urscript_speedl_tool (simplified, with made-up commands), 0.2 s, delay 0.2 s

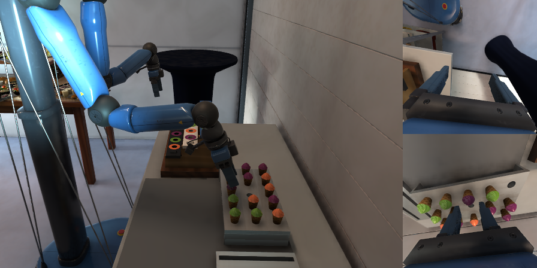R 102 508 745, 39 92 0, 1 0 100, 43. L -227 490 1535, 15 99 0, 2 -1 100, 94. Base. Camera 638, 1 44 90, 100 -1 0

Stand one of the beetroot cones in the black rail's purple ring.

right: speedl(in_tool([0.028, 0.000, 0.065, 0.00, 0.00, 0.00]), a=5)
right: rq_move(139)
left: speedl(in_tool([0.000, 0.000, 0.000, 0.00, 0.00, 0.00]), a=5)
left: rq_move(0)
set_base([0.000, 0.000, 0.00])
